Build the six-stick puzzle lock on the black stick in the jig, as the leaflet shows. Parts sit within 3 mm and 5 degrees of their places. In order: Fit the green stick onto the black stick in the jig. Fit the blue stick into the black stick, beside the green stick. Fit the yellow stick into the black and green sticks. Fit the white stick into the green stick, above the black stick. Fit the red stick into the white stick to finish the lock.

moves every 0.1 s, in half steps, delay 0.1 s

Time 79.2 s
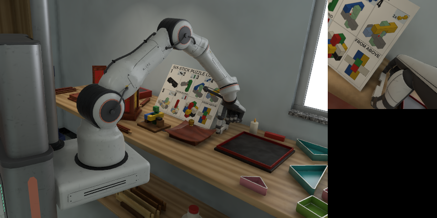C519 R587639599490599509560499580060t521509677i521619678m509561601r486557590l470556581e511520509

R500484498t503544494i504459493m500500496r500500496
R500472498t502540495i503462494m500500496r500501496l501501497
R498460498t502537496i503465495m500500496r500501496l500501497
R498456498t502535496i503467495m500500496r499501496l500501497
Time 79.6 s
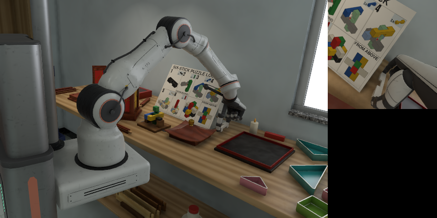C519 R587634599490599509560498580060t522509677i521619678m509562595r486558585l470558577e510517508

R500460498t501533497i503469496m500500496r499501496l500501497
R500470498t501532497i502470496m500501496l500501497
Rt501531497i502471496r500502498l500501497
Rt501530498i502472497m500502498r500502498
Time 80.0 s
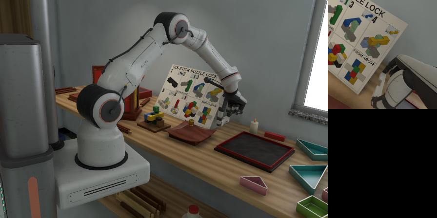C519 R587628599490599509560499580061t522509677i521619678m509563590r486559581l469559573e508515506

Rt501529498
Rt501528498i503473497r499502499
R500484498
R500462498
R500436498
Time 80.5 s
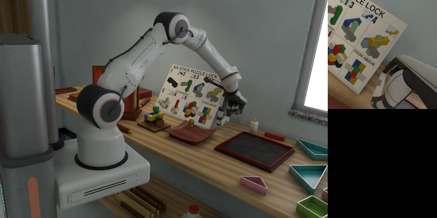C519 R587626599490599509560499580061t521509677i522619678m509564589r485561580l469560572e507513506

R500418498
R500402498t501529498i501472497
R500394498
R496390499500498502500
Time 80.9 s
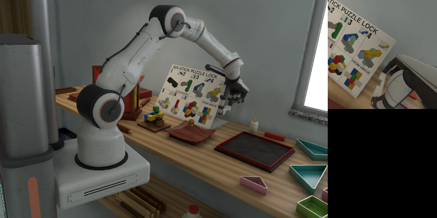C519 R587608599490599509560498580061t521509677i521619678m509564589r485561580l469560572e502507501

R494388499500496502500
R487388496500492500500
R477390496498488500500
R461398497498484502500
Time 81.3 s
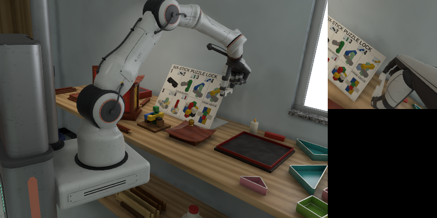C519 R585584599490599509557498582061t521509677i521619678m509564589r485561580l469560572e498502498

R445406498500476502500
R429422500500468502500
R418440499500464502500
R414458498498462502500
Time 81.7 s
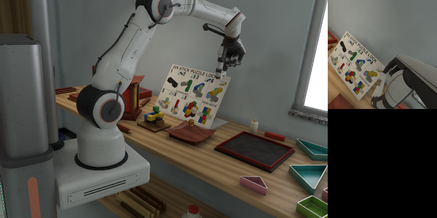C519 R572565599489599507540498592061t521509677i521619678m509564589r485561580l469560572e492497494

R410468497498460502500
R410478499500460502500
R410484499501460504500
R412492499499462504500
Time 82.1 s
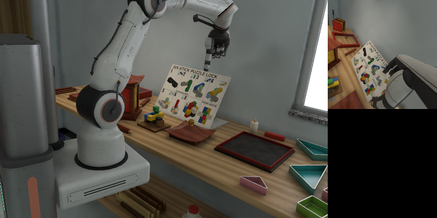C519 R552559599488599503512498599061t521509677i521619678m509564589r485561580l469560572e486494492

R412496499499462504500
R410500499501462504500
R410504499500460502500
R408508499498460502500t500528498i503473497
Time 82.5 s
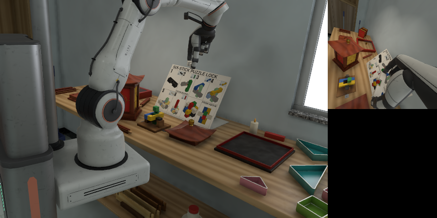C519 R534558599488599499484499599061t521509677i521619678m509564589r485561580l469560572e482492492

R410514499498462502500
R410520499499462504500
R408528497499460504500
R410542497500462502500
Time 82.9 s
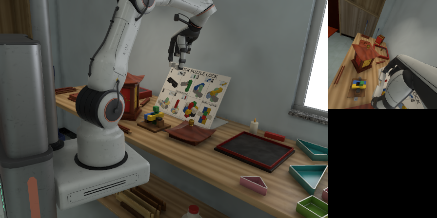C519 R514561599489599494456500590061t521509677i522619678m509564589r485561580l469560572e478492493

R414556498500464502500
R422572499501468504500t502529498
R438588498499474504500
R455602497498480502500
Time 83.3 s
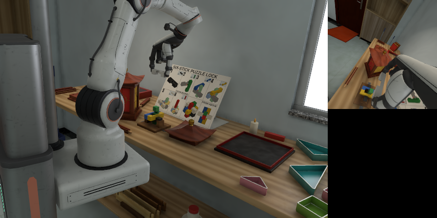C519 R497575599491599492434500575061t521509677i522619678m509564589r485561580l469560572e476493497

R469606498500488502500
R481608496502494502500
R491608496502496502500
R495600497
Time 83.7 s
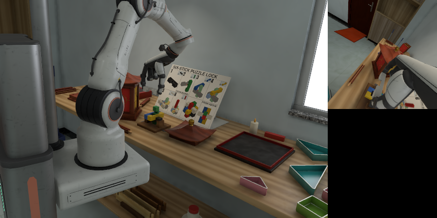C519 R491598599491599490428500569061t521509677i522619678m509564589r485561580l469560572e479497504

R497584496
R497562496
R499544496
R500524498
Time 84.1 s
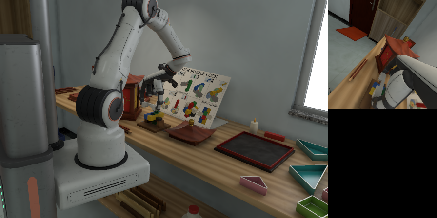C519 R490616599490599490427500569061t521509677i522619678m509564589r485561580l469560572e482501509

R500510498
hold
hold
hold
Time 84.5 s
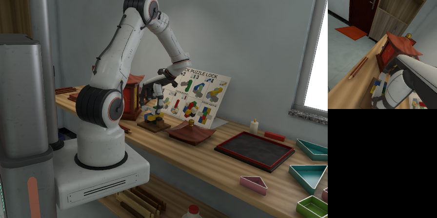C519 R491618599490599491428499569061t521509677i522619678m509564589r485561580l469560572e482501509

hold
R499496496t503529498i501472497
hold
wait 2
R504510501
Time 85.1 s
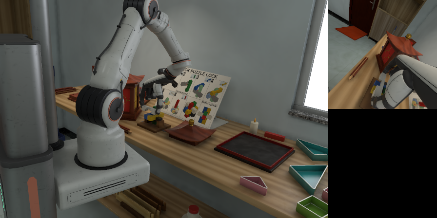C519 R491618599490599491428499569061t522509677i521619678m509564589r485561580l469560572e482501509

R509520506500502498500
R509522506t501528498i503473497
R505516503
R504514501
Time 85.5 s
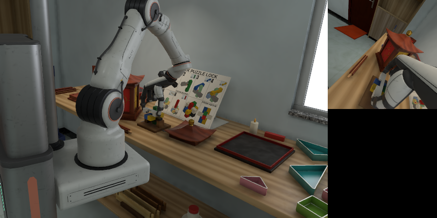C519 R492622600491599490428500570061t522509677i521619678m509564589r485561580l469560572e483503512

R505510503
R507506507
R510502508
R510498508
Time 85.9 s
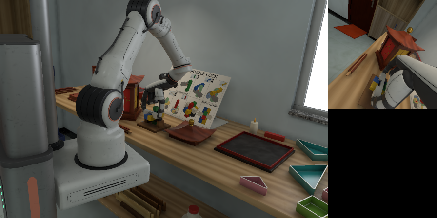C519 R494625602491599490428500570061t522509677i522619678m509564589r485561580l469560572e485505514

R510498508
R507498505
R505498503
hold
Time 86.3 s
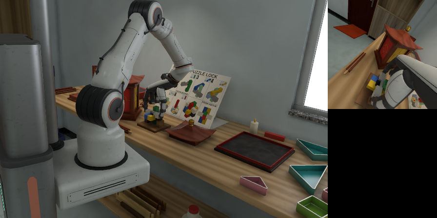C519 R495624604491599490428500570061t522509677i522619678m509564589r485561580l469560572e486507515

hold
hold
R497498494
R492498489
R489498486
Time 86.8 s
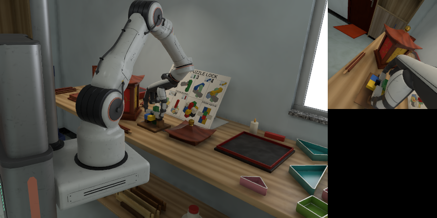C519 R495625604491599490428500570061t522509677i522619678m509564589r485561580l469560572e485506514

R487496484
R489492486
R492490489t500529498
R495490493
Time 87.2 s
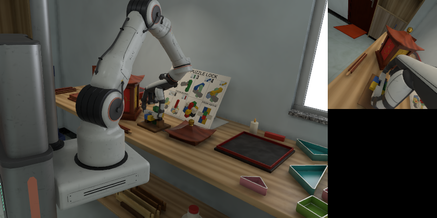C519 R493624601491599491428500570061t522509677i522619678m509564589r485561580l469560572e484504512

R497492494
hold
R500496498
hold
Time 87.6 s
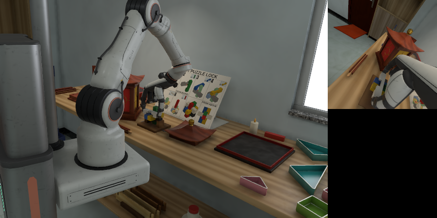C519 R492623601491599490428500570061t521509677i522619678m509564589r485561580l469560572e484503512

hold
R500490498500500502500
R502486498
R504494499
R504508501
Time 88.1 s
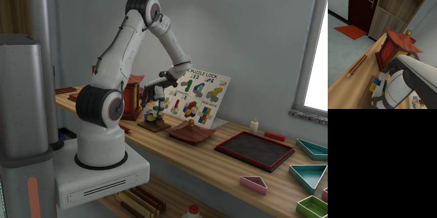C519 R493621601490599491428500570061t521509677i522619678m509564589r485561580l469560572e484503512

R505514503
R505514503
R507508505502498500500
R510500508
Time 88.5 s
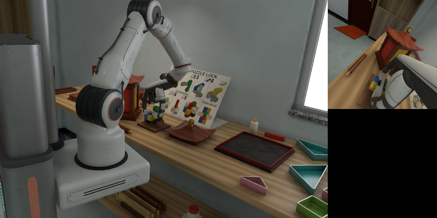C519 R494625602490599491428499569061t521509677i522619678m509564589r485561580l469560572e485505514

R510496510
R510498508
R507498507
hold
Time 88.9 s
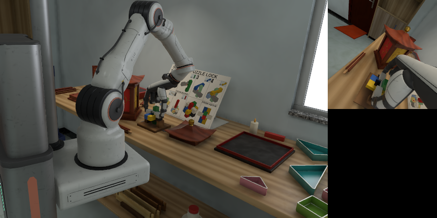C519 R496624605490599491428499569061t521509677i522619678m509564589r485561580l469560572e486507515

R502498500
hold
R500498498
hold
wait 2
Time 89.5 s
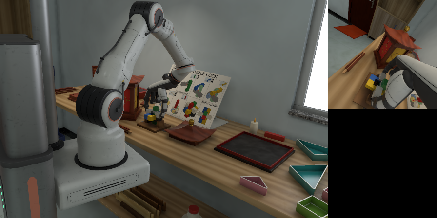C519 R496624605490599491428499569062t521509677i522620678m509564589r485561580l469560572e486507516

Rt501515500i501486500
Rt500499500i500499500
Ri500501500
Rt500499500i500501500
Rt500499500i500502500
R500494498t500498500i500502500
R500480498t500492500i500510500m500499506r500497504l501498504
R500460498t500492500i500511500m500499508r501496505l500498504
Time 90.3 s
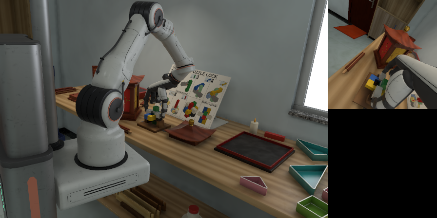C519 R496624605490599491428499569067t521505677i522623678m509564589r485561580l469560572e486507515

R503436495504504499500t500496500m500500508r500497509l501497508
R506424491510508498500i500502500m500500508r500499507l500499505
R517428482518514501500m500499507r500500506l500500504
R526442479523522502500m500499506l501500502
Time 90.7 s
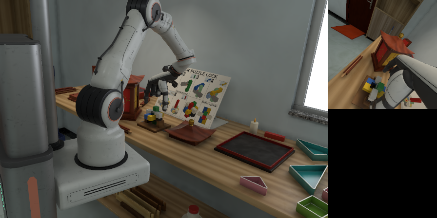C519 R497610604491600497431496572078t521499677i522633678m509563601r486557589l469556580e483499506

R536458475525528501500r500500503l501500502
R538470474524530499500r500500503l501500502
R540476474522530496500r500500502l500500502
R542480476519530494500l500499502
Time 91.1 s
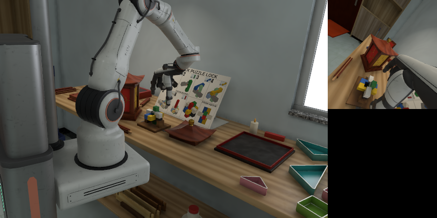C519 R505602600492598517447481583077t521499677i522633678m509562605r486557593l470556583e479491492

R546484475519532492500
R550488474516532489500
R552490476512532488500
R555490477510532486500
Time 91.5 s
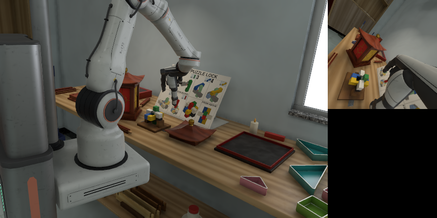C519 R517599596505595531467472590077t521499677i522633678m509562605r486557594l469555584e474487483

R559492476509534482500
R565494477505534483500
R571494476501534482500
R577496479499534482500
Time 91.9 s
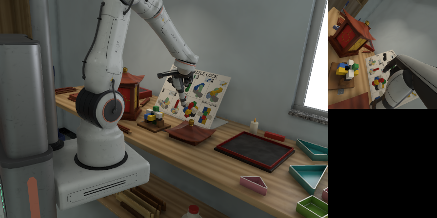C519 R531597591523592532487470595077t521499677i522633678m509562605r486557594l469555584e470486478

R584496482495534483500
R591498485491534483500
R597498485487536486500
R595498486488534490500
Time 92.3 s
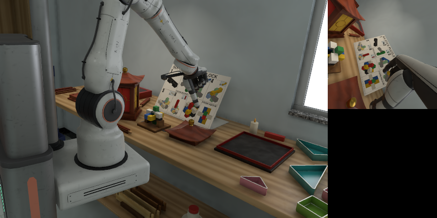C519 R551597586540590520509475596077t521499677i522633678m509562605r486557594l469555584e472486480

R572496492491524494500
R546494495493512495500
R536490497495508497500
R534492497495508497500
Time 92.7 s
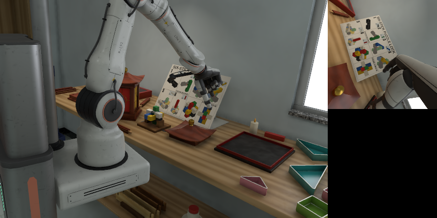C519 R565598584545589507524481595077t521499677i522633678m509562605r486557594l469555584e475488483

R532494498496508499500
R532494498498510498500
R534494496496510499500
R538496497496510501500
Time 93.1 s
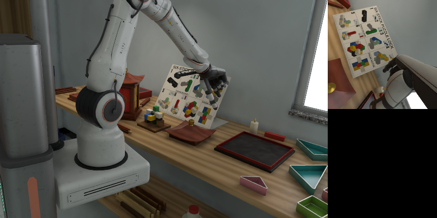C519 R572598583545589501531484594077t521499677i522633678m509562605r486557594l469555584e478489486

R542496496496510503500
R546498495494510503500
R548498495494508503500
R550498496494510503500
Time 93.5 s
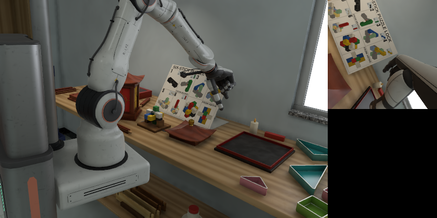C519 R581599582543590494538488592077t521499677i522633678m509562605r486557594l469555584e483492490

R548498495496510503500
R530498496
hold
hold
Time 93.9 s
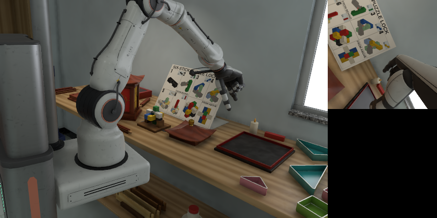C519 R589599582541591490543491590077t521499677i522633678m509562605r486557594l469555584e487494493

hold
R524500497498506502500t500501500i500499500
R548502497497510505500t500507500i500493500
R569508497498512509500t500511500i500489500
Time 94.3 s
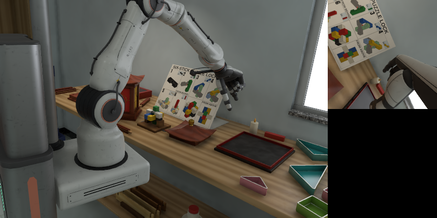C519 R593599581539591488546492588076t521500677i522632678m509562605r486557594l469555584e490497495

R579510499500514510500t500510500i500490500
R589512499500514510500t500510500i500490500
R588514501502510508500t500509500i500489500
R590518503503508507500t500509500i500489500
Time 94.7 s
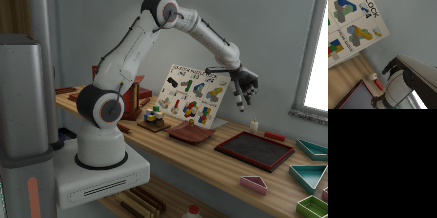C519 R610603581530594483555498584055t521513677i522618678m509562605r486557594l469555584e503507501

R587524506505506507500t500509500i500489500l501500500
R583530510507504507500t500509500i500488500
R578536513509504504500t500510500i500494500
R572546515509502502500t500504500
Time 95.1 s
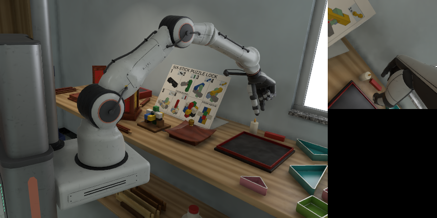C519 R628609583522596485559499581036t521525677i522603678m509562605r486557594l470555584e518525506

R562556515508500500500t501508499i501488498m500500499r500500498l500500499
R543556514t500501500i500497500m499500500r499500500l500500501
R527550511506500499500t500504499i500497499r499500500l500500501
R516538507t500501500i499505500m500500501r500500501
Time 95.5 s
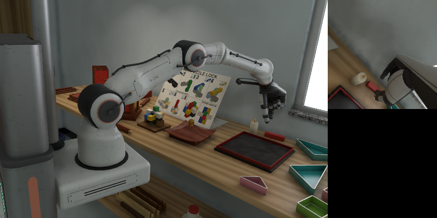C519 R640621587520597488559498581027t521531677i522597678m509562605r486557593l470555584e526542509

R509528504502500498500i499503500
R502512502
R498502500
hold
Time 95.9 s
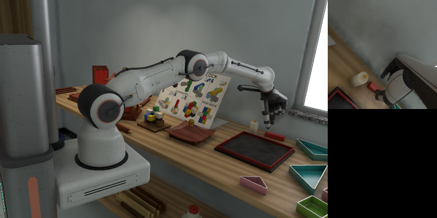C519 R642626588520597489559497581027t522533676i522600678m509562606r486557594l470555585e527546509

R498498498
R498502498
R498510498
R496520499
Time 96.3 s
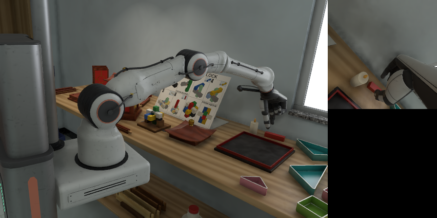C519 R642626588521597490559496581027t522533676i521600678m509562606r486557594l470555585e527546509

R494532499
R494538499
R496538499
R500532498
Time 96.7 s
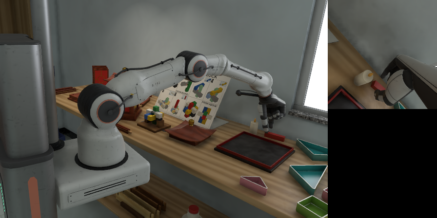C519 R641634588520597490559496581027t522533676i521600678m509562606r486557594l470555585e528548510

R500524498
R500516498
R498506498
hold
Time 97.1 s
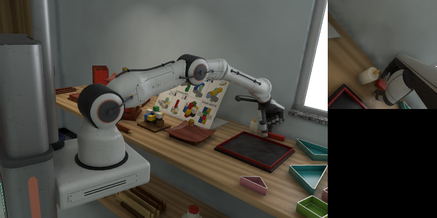C519 R641639588520597490559496581027t521533676i521600678m509562606r486557594l470555585e528550510

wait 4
R498500498
hold
hold
R498502498t500505500i500496500
R498504498
Ri500496500
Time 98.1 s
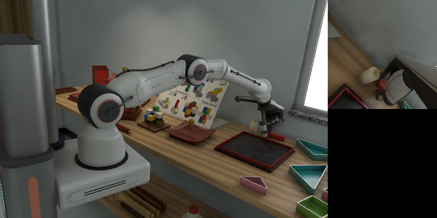C519 R641639588520597489559496581025t521534677i522598678m509562606r486557594l470555585e528550510

Rt501505500i500496500
Rt501505500i500496500
Rt501505500i499495500
Rt501506500i500495500
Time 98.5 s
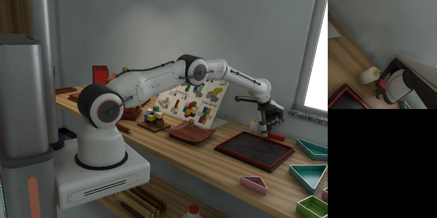C519 R641639588520597489559497581020t520537677i522594678m509562606r486557594l470555585e528550511

Rt501506500i500495500
Rt501507500i500495500
Rt501507499i500495500
Rt502507499i501495500
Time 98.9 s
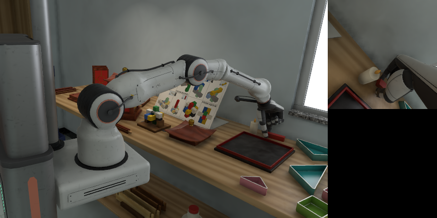C519 R641639588520597489559497581013t520541677i522588678m509562606r486557594l470555585e528551511

Rt502507500i501494500
R500502498t502502499i500498499
R500494498t502506498i501495498m500500498r500500498l501500498
R502482498t502507498i501494498m500499495r500500496l501500496
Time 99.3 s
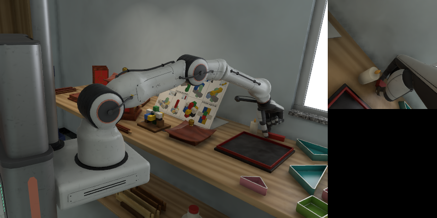C519 R641639588520597489559497581009t520543677i522585678m509562606r486557594l470555585e528550510

R502464498t501505499i500496499r500500496
R501452496t500504499i500497499m500500495r500500496l501500496
R503444495m500500496r500501496l500501497
R503438493m500501496
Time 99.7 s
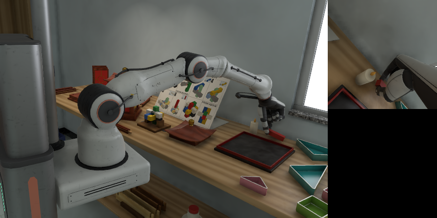C519 R641632588521597490559496581008t521544677i522585678m509562600r486557589l470556580e528546510

R500434492t500503499m500500498
R496434489i500497499
R488440482497498496500m500500501
R479446476495496495500i500498500
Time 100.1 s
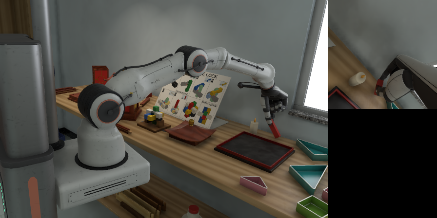C519 R641619586521597490559496581009t521543676i522585678m509562597r486558587l470557578e525538507

R474454472495498495500r500500501l500500501
R472464471495498495500m500500501
R477476476495498495500
R482482483495498497500
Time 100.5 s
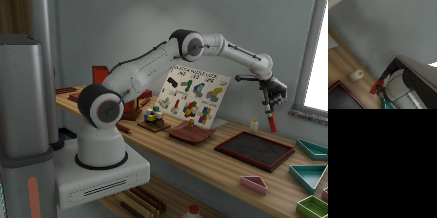C519 R636610580526596487557496582009t521544676i522585679m509562598r486558588l469557579e519524504

R490490490i501497499
Rt500502500
hold
hold
